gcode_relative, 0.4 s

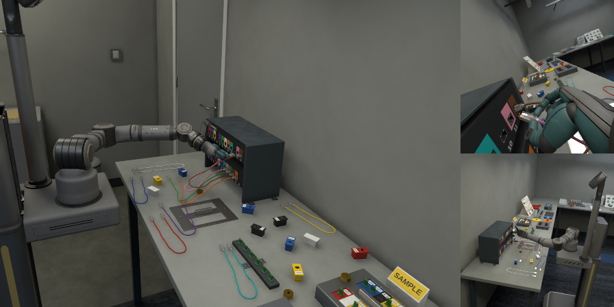R 616 -23 177, 85 -33 -41, -36 -93 1, 2, tips 15 28 90, 16 48 92, 5 38 52. Base. Camera -6 -1192 706, 44 82 -36, 89 -45 5

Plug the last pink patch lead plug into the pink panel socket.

G91 G1 X9.0 Y-0.3 Z-0.2 A0.4 B0.5 C-0.3 S0.1
